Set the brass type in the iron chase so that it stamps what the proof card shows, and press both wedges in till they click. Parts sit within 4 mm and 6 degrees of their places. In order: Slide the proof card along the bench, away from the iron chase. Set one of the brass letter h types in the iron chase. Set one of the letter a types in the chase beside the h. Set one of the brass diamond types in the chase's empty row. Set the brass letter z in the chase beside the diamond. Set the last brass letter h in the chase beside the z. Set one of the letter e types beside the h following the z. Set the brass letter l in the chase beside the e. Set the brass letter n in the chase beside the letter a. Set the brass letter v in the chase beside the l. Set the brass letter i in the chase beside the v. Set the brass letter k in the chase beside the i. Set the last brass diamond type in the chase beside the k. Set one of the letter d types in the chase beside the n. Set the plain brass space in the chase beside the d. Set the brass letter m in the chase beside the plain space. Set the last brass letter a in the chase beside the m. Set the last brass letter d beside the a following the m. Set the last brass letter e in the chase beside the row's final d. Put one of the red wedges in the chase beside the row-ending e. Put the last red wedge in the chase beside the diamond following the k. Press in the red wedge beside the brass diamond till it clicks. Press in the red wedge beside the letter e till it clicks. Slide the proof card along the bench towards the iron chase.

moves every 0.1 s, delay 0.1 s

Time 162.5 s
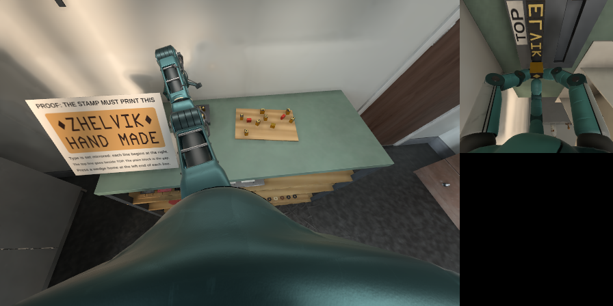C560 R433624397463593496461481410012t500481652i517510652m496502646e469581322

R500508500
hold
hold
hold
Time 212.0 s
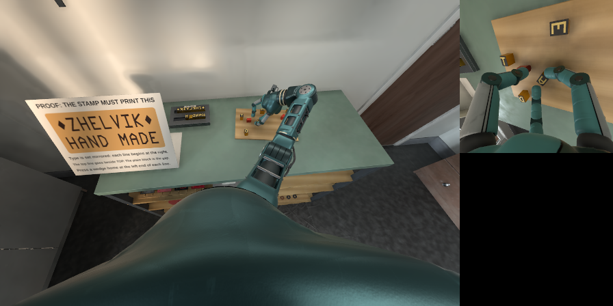C560 R533635379460591511569537438032t500476653i521512652m479512653e535603307

R500503500t500505500
Rt500504500i496498500m504498500
Rt500502499i497498499m504498498
Rt500505497i492496496m509495495
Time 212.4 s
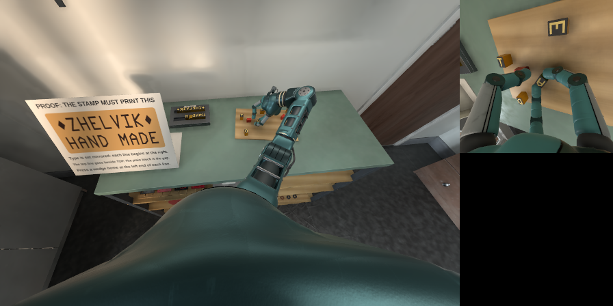C560 R533636379460591511569537438024t500481653i519511653m482510653e535603307

Rt500508495i488493493m513493492
hold
Ri487493494m512493494
Ri487493494m512493494
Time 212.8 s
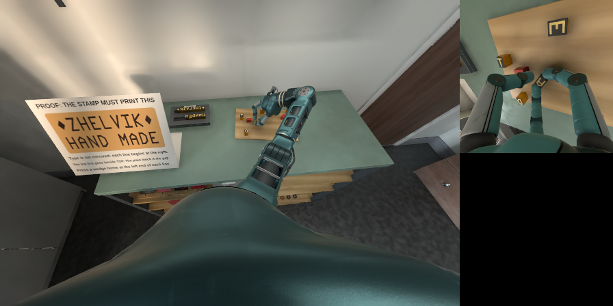C560 R533636379460591511569537438017t500488648i518510652m484509651e535603307

hold
hold
R500497500
R500492500
R500484500
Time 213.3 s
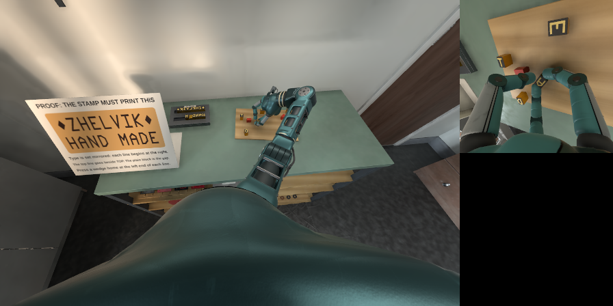C560 R533636379460591511569537438016t500490648i518510652m485509651e535603307

R500478501501499499500
R498477504503496495500
R496480509506492490500
R494486515509487483500
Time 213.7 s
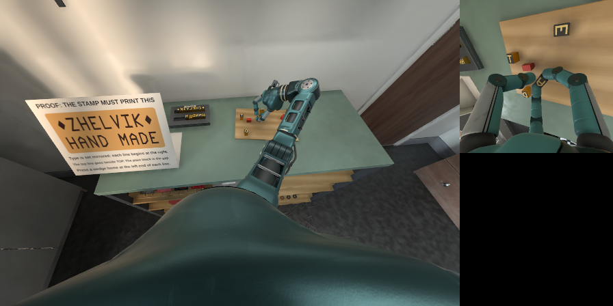C560 R533628380463592512571536440016t500490648i518510652m485509651e535601308

R493493519512483479500
R491496521513480477500
R491497521513478476500
R491498521513478476500
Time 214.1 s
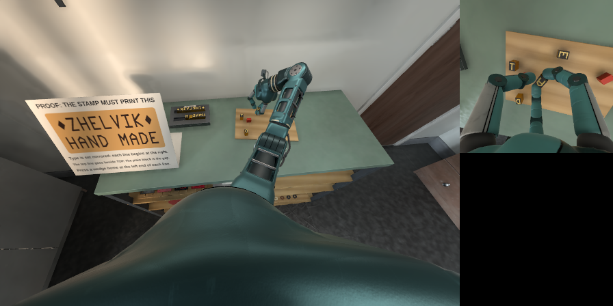C560 R531624387486597521591521464016t500490648i518510652m485509651e529597314

R491498521512478476500
R490498520511477476500
R490499519509477476500
R489499519508477477500
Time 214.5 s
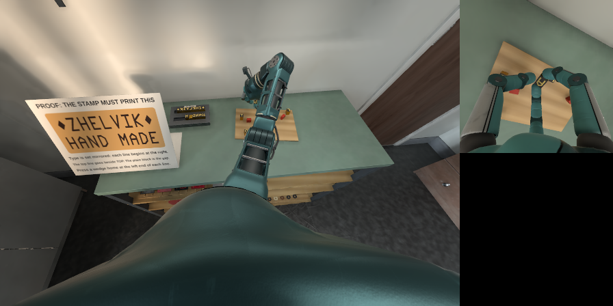C560 R528624397510592537599490497016t500490648i518510652m485509651e521596318

R489499518507476477500
R489499516506475477500
R489500515505475476500
R488500513504475477500
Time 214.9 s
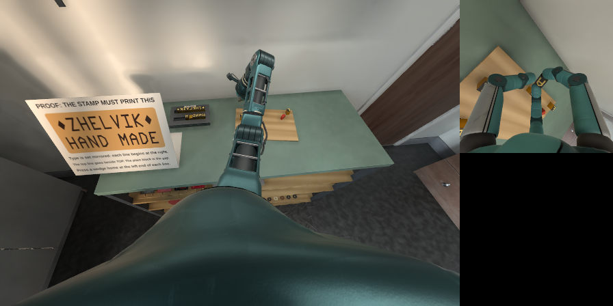C560 R524623405524582552586457528016t500490648i518510652m485509651e513595320

R488500512502474477500
R488499510500474477500
R488499509499474477500
R487500507497474477500
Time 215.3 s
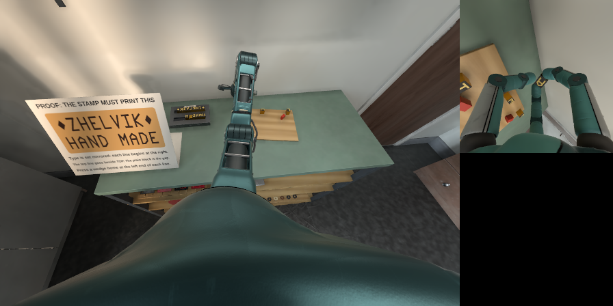C560 R519623410528571565551432552016t500490648i518510652m485509651e506595321

R487501505496474478500
R487501503494474478500
R487502501492475479500
R486502499490475479500
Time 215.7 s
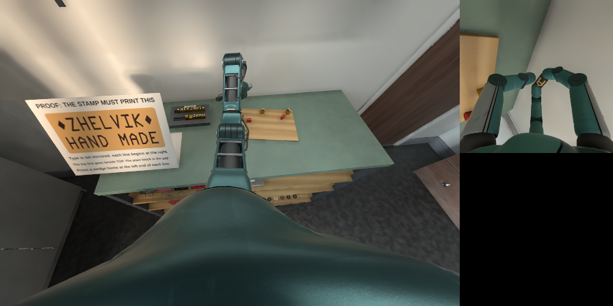C560 R514623413524566571504426567016t500490648i518510652m485509651e499595322

R487502498489475479500
R486503496488475480500
R486503494487475481500
R487504493485475481500
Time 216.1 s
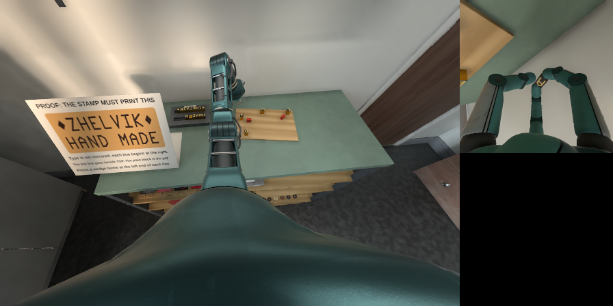C560 R508624412518571568458443571016t500490648i518510652m485509651e493593323

R487504492484475482500
R487505490484476482500
R487505489483477482500
R487505488482477482500
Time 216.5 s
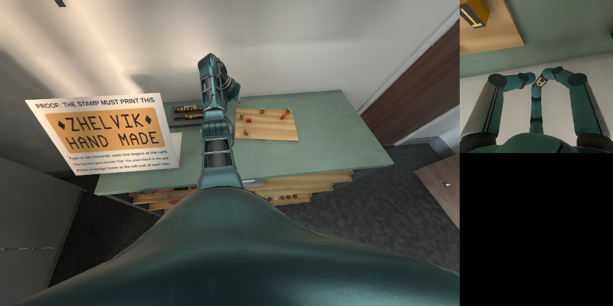C560 R503626408516581557423474558016t500490648i518510652m485509651e488592323

R487504488481477483500
R487505487481477483500
R489504487481478483500
R490505487482480484500
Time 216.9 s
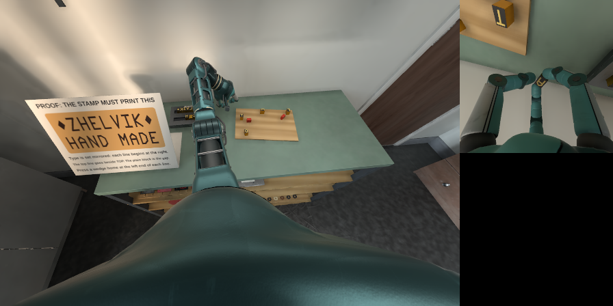C560 R498629403521590539405509531016t500490648i518510652m485509651e482591322

R491503489484482486500
R493505491487486488500
R495506493490490491500
R498510496494494495500
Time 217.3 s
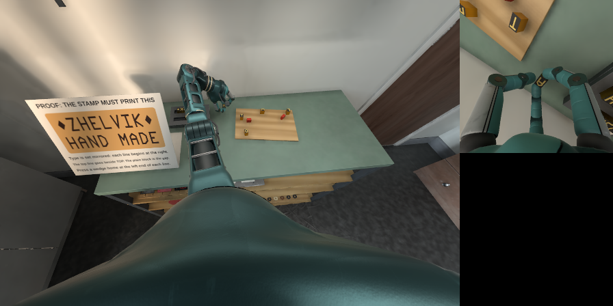C560 R494631398532592524406533500016t500490648i518510652m485509651e476591321

R499511499
R500508499
hold
hold
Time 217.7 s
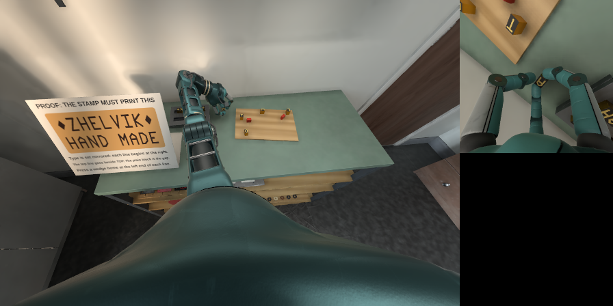C560 R494635397535591521407537493016t500490648i518510652m485509651e475592320

hold
R500503501500501500500
R500507501
R499507501
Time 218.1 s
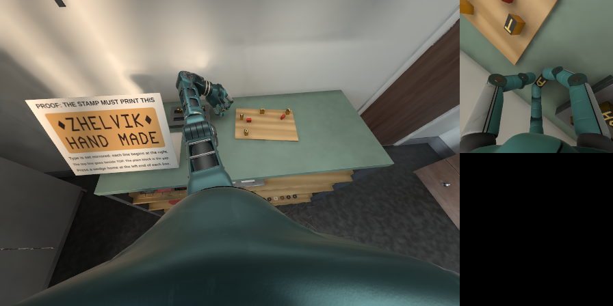C560 R494636397535591521407537494016t500490648i518510652m485509651e475592320

R499505500
R500503500
R500503499
hold
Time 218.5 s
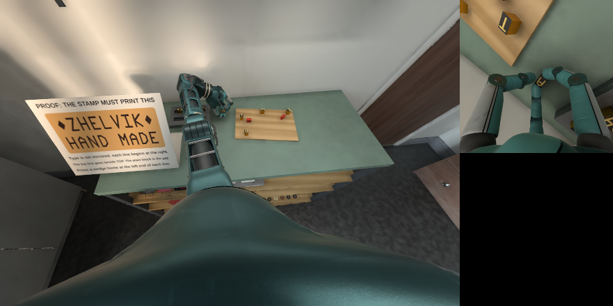C560 R494638397535591521407537494016t500490648i518510652m485509651e475591321

R500500500
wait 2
Rt500499501i488493494m510494495
Rt500494503i494497497m504498498
Rt500488504i501500499m497502500
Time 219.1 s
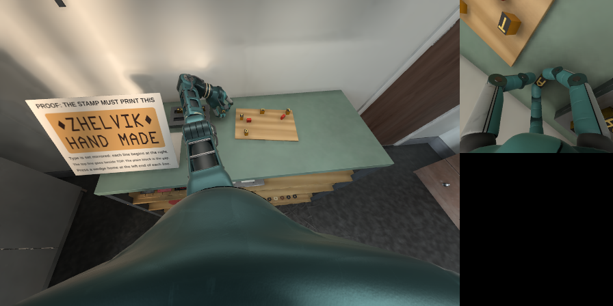C560 R493638397535591521407537494016t500489648i518510652m485509651e475591321

Rt500487504i503502500m494503501
Rm495503501
Rt500496501i503502501m496502501
Ri501501500m498501500
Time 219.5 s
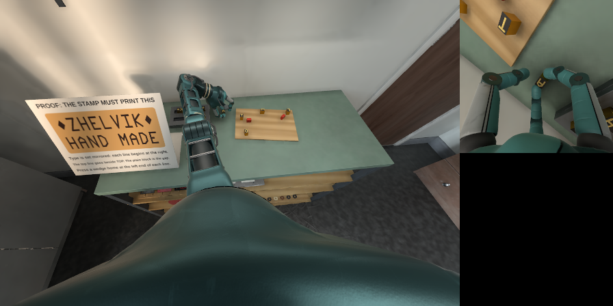C560 R493638397535591521407537494030t500477652i520512652m480512652e475591321

Rm499500500
Rm501500500
hold
Ri500500501
R500496500
R500488500
R500481500498499502500
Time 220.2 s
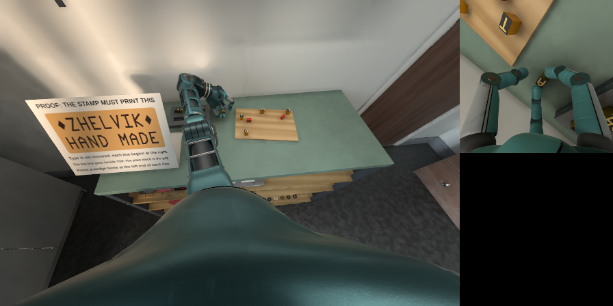C560 R493637397535591521407537494032t500476652i522512653m479512652e475591321

R500478499495496505500
R501480499492492509500
R501487498489487514500
R501493499488481518500
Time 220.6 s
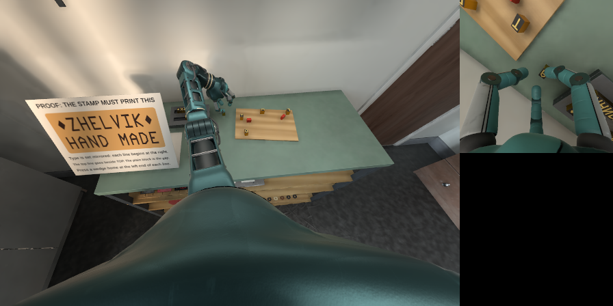C560 R493629396525596515405527484032t500476652i521512653m479512652e477590322

R500497501490476519500
R499500501493473519500
R499500501496471518500
R499500501499470517500
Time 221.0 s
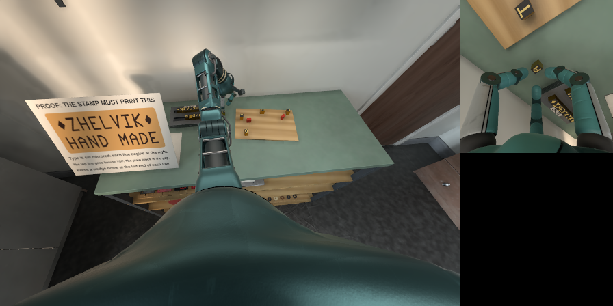C560 R492628396494600505414498449032t500476652i521512653m479512652e486592323

R499500501503470516500
R499499501506471514500
R499499500507474512500
R498500500508478510500
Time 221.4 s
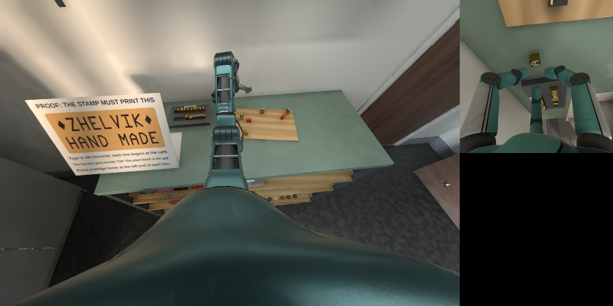C560 R491627397472596502445486418032t500476652i521512653m479512652e496597321

R499503500507483508500
R499506500505489506500
R500511499502495503500
R500511499
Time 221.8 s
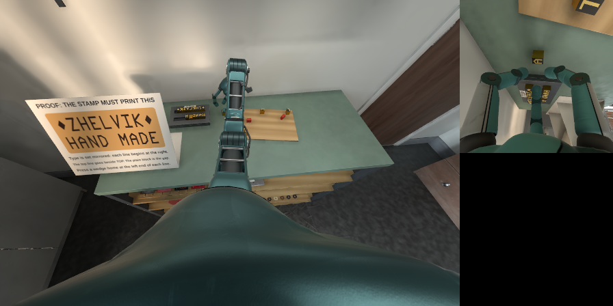C560 R490629397462592503465489407032t500476652i521512653m479512652e502601319

R500506500
hold
hold
hold
R499504500
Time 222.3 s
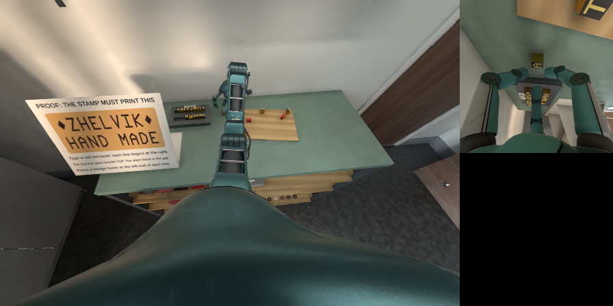C560 R490631396462592503466489407032t500476652i521512653m479512652e502602318

R498508500
R498511500500499500500
R499510500
R500509500
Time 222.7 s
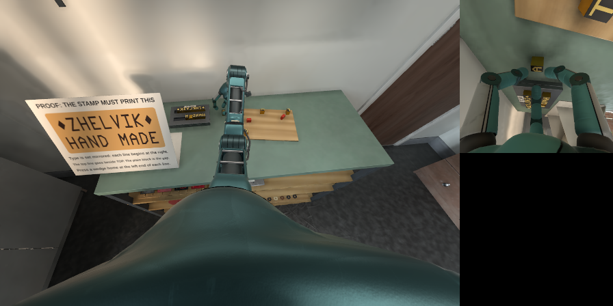C560 R490635397462592503466489406032t500476652i521512653m479512652e502603317

R500508500t500503500i497498500m502499500
R500506500t500505500i495497500m504497500
hold
R500501500t500504500i496498500m504497500
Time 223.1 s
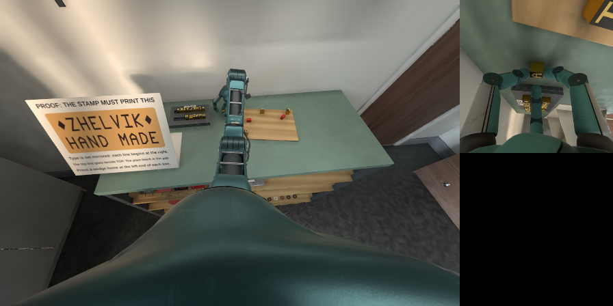C560 R490638397462592503466489406026t500479652i519511653m481511653e502604316

Rt500503498i495497497m504498498
Rt500507496i489494494m508495495
Rt500510495i486492492m511494493
hold
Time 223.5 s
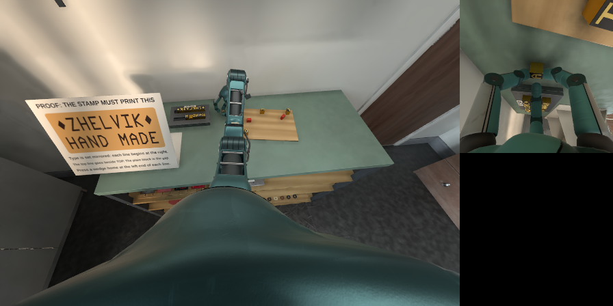C560 R490638397462592503466489406019t500480652i517510652m488507650e502604316

Rt500510496
Rm502499500
R500497500
R500493500
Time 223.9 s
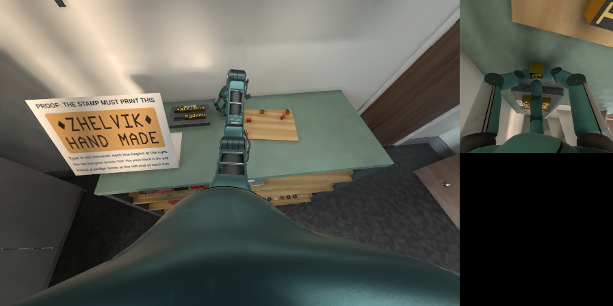C560 R490638397462592503466489406013t500481652i517510652m494503646e502604316

R500486500
R499480500
R494475499
R486472497
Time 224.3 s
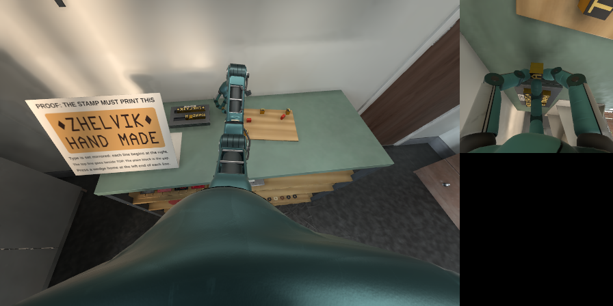C560 R489631396462592503466489406013t500481652i517510652m495503647e502603317

R470477494
R457483492
R448488489500501499500
R446491487
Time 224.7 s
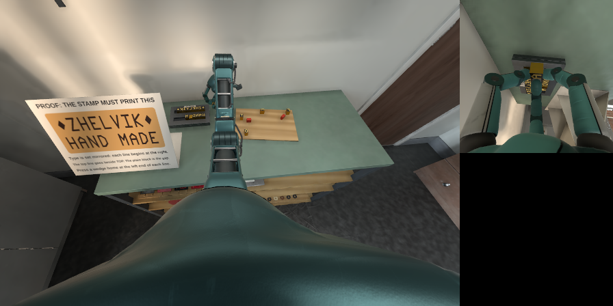C560 R475623394462592503466489407013t500481652i517510652m495503647e495601319

R446495486500501500500
R448498485500502501500
R453502485
R458505486500501501500
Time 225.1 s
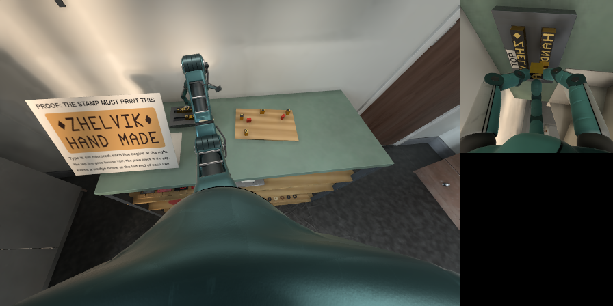C560 R453621388462592505464490407013t500481652i517510652m495503647e482602316

R468508489
R478511492499501500500
R490513496
R497512499
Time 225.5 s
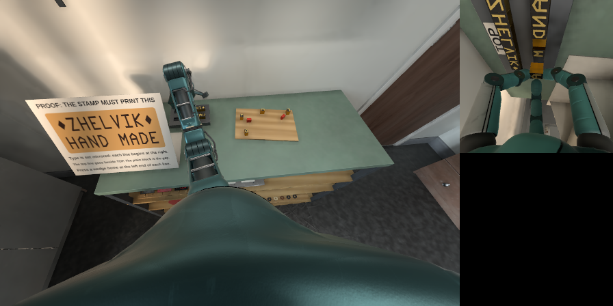C560 R441625384462592504462489408013t500481652i517510652m495503647e475604313

R500507500
R500502500
hold
hold
R500504500501500500500
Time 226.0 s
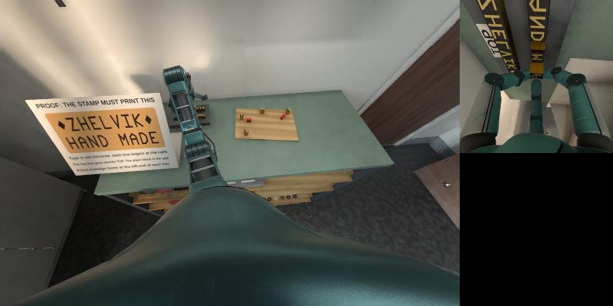C560 R440628384462592504462489408013t500481652i517510652m495503647e474606311

R499509500
R499511500
R500510500
R502508500
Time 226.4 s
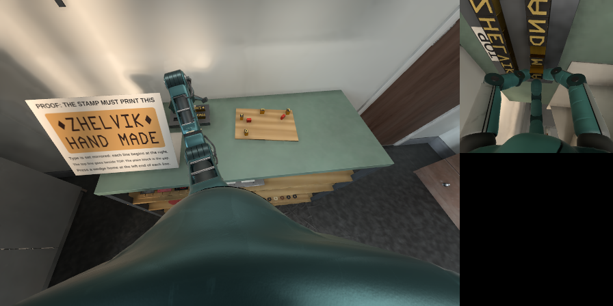C560 R440631384462592505462489408013t500481652i517510652m495503647e475607310

R503507500
R504504500
R504503500
R503502500
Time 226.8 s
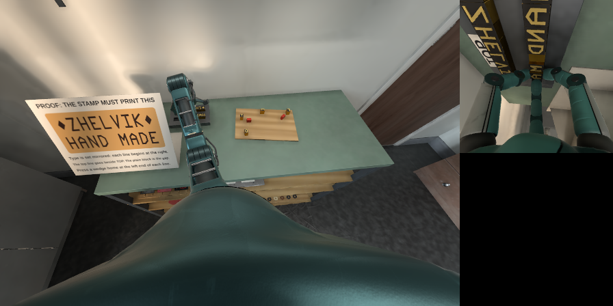C560 R441634384462592505462490408013t500481652i517510652m495503647e475609309

R501502500
R500501501500500499500
hold
R501500500
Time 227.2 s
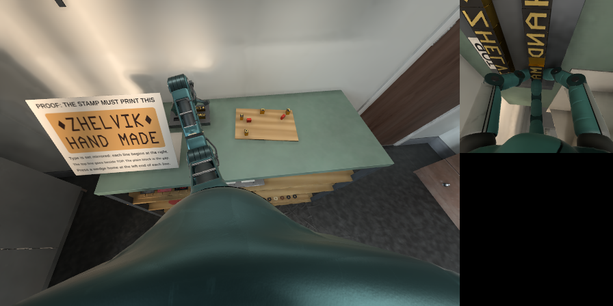C560 R442634384463593505462490408013t500481652i517510652m495503647e476609309

hold
Rt500508497i491494496
Rt500503499i497498499
Rt500499500i501500500
Rt500499500i501501500m499501500
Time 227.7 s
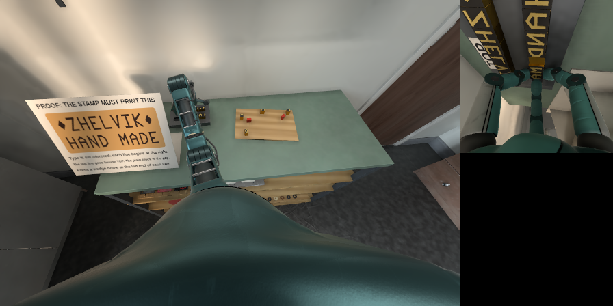C560 R442634384463593505462490408014t500480652i517510652m495503647e476609309

Rt500498500i502501500m498501501
Rt500498499i503502500m497502500
R500500500t500498499m497502500
Ri503502500
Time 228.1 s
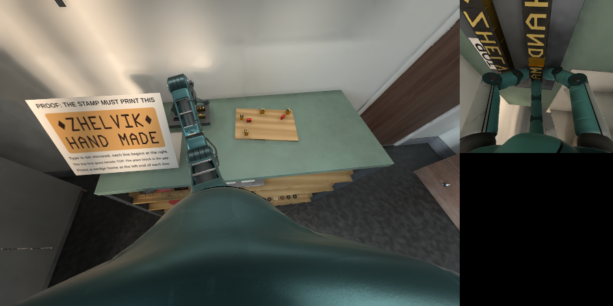C560 R442634384463593505462490408018t500477652i518510652m493504647e476609309

Ri503502501
Rt500501500i503502501
hold
Ri503502501
hold
R500499500
R500494500
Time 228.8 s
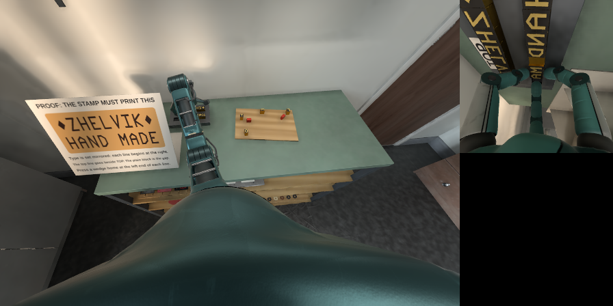C560 R442634384463593505462490408021t500477651i520512652m491505647e475609309

R501486500
R507480499499500501500i500500501m496502502
R516478497499500502500t500499501i499499500m492504504
R531481495498499503500m491505505
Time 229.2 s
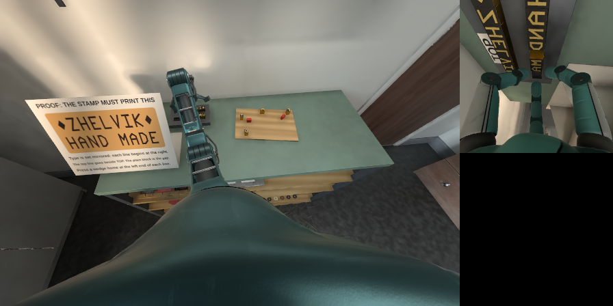C560 R444628384462592504462489408024t500477651i522513653m489506647e476607311

R544487492497498503500t500499501m492505504
R552494489496497504500
R555497487497497504500m497502501
R557500485497498503500
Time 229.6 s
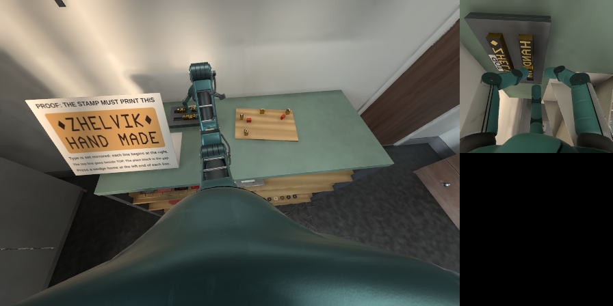C560 R462623380457590500466484407030t500476653i521512652m481511652e486609312

R557501484498498503500
R557502484499498503500m499501500
R556502484500498503500
R556503482500499503500
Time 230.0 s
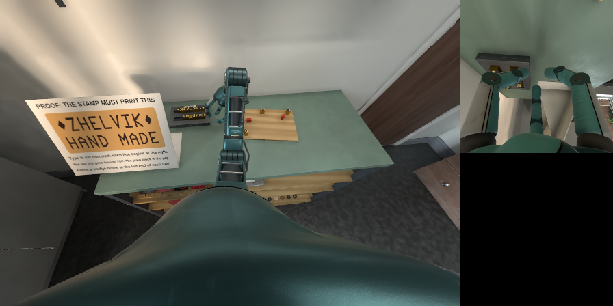C560 R486624373453588497469481407031t500476653i521512652m479512652e501613310

R555502482501500503500
R551502483501500502500
R545502485501500501500
R535504488501501501500
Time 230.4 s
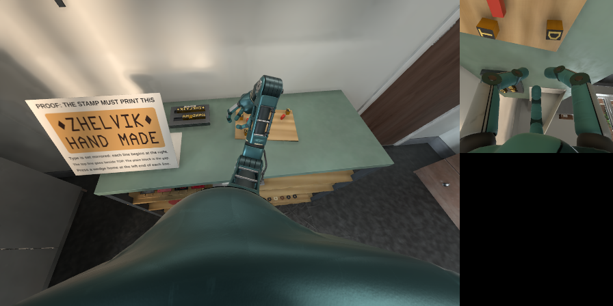C560 R508624365450587499470481406032t500476653i521512652m479512652e515616304

R525508491502501501500
R514511495
R505511498
R500508500
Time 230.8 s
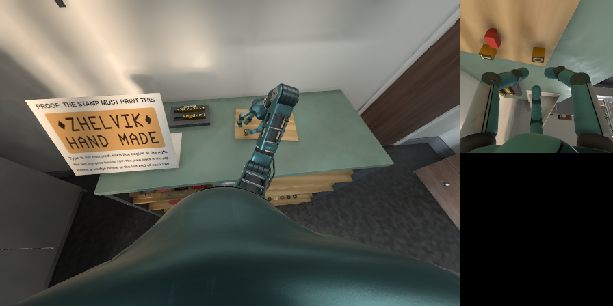C560 R517628362449586501469483406032t500476653i521512652m479512652e521618300

R499503500
hold
hold
R500504500
R500508501499499500500
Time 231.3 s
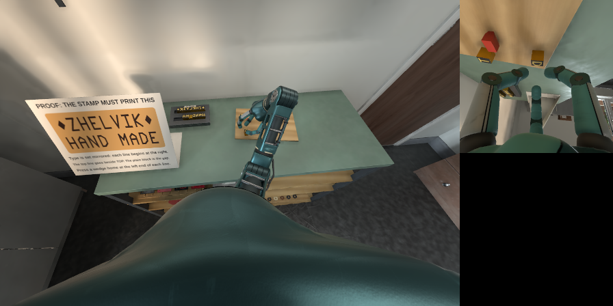C560 R517629362449586501469483406032t500476653i521512652m479512652e521619299

R500510501
R500510500
R500509499
R500508500t500503500i498499500m502499500
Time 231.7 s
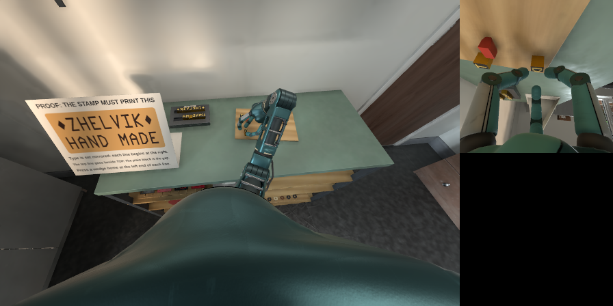C560 R517633362449586499470482406032t500476653i521512652m479512652e520620298

R500505500t500505500i496498500m504498500
R499503500t500505500
Rt500502500i496498500m504498500
R500501500t500503499i497498499m502499499
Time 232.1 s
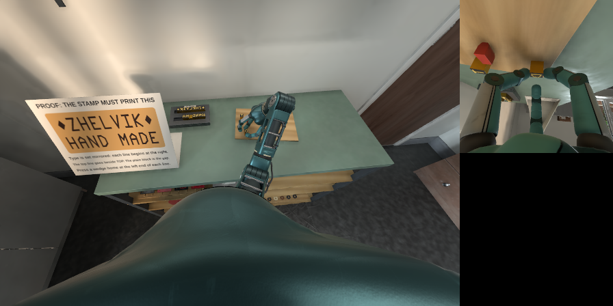C560 R517635362449586500470482406026t500480653i519511653m482511652e520621297

Rt500507497i492496496m506496497
Rt500511495i488493493m511494494
Rt500511495i487492493m511494494
Rt500512495
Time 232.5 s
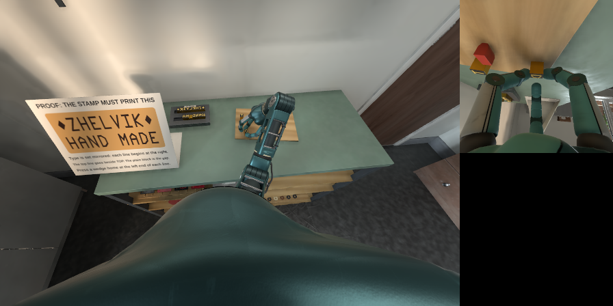C560 R517636362449586500470482406019t500481652i517510652m488507650e520621297

R500499500
R500496500m501499500
R500493500i487492494
R500485500
